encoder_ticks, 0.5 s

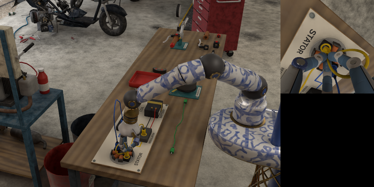R joints -54 53 -34 78 31 52 8, 552 314 926, 11 2 -99, 99 11 11, 3, tips 0 -9 148, 9 5 148, -8 5 148. Torso joints 580. Base. Camera 189 1355 1857, 24 -82 -51, -96 -28 0
1433,2653,1658,2935,2401,2642,2141,3,0,-9,148,9,5,148,-8,5,148,580,0,0,2048

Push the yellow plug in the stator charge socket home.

1435,2663,1665,2939,2405,2629,2139,8,0,7,138,-13,-7,133,12,-7,133,579,0,0,2048
